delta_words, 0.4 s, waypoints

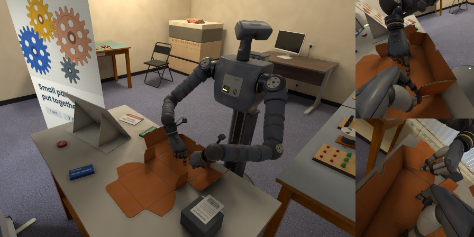R 34 744 885, -1 100 -1, 57 0 -82, 60, tips 15 -5 125, 14 96 126, 7 45 63, -10 43 56, -22 42 51. L 140 708 792, 27 93 26, 79 -7 -61, 0, tips 15 -35 124, 17 -52 125, 7 -45 63, -10 -42 56, -22 -42 51. Base. Camera 1559, 1 49 87, 100 -3 0

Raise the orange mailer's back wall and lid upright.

R left 1 down 12 away 3 tipaway 1 close 15t501513502i502491502m500500500r499500500l500499501 L left 7 up 40 near 8 tipnear 1 tipleft 1 open 22t500515500i499480500m500501507r500501506l500502505 B500500500
